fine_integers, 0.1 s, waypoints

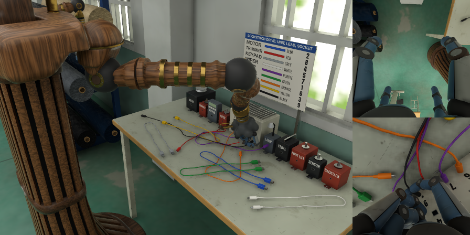R 745 -386 826, 35 -1 -94, 94 -4 35, 0, tips 0 33 125, 9 -1 163, 0 -29 68, -9 -1 163. L 400 650 1162, 0 0 -100, 67 -74 0, 195, tips 0 110 179, 110 0 179, 0 -110 179, -110 0 179. Base. Camera -351 -1149 1640, 57 69 -45, 77 -64 -2
74458,-38650,82577,20678,19888,3592,0,0,3270,12484,915,-93,16323,-22,-2863,6769,-888,-131,16315,39950,64967,116182,29273,11284,-5,19540,0,10974,17884,10977,3,17882,0,-10966,17888,-10981,4,17880,0,0,0

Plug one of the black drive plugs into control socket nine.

75452,-38726,82645,20564,20030,3568,0,0,3443,12139,-376,-108,15289,87,-1872,4627,456,-136,15212,39950,64969,116186,29291,11222,-44,19540,0,10974,17884,10977,3,17882,0,-10966,17888,-10981,4,17880,52,-8,8
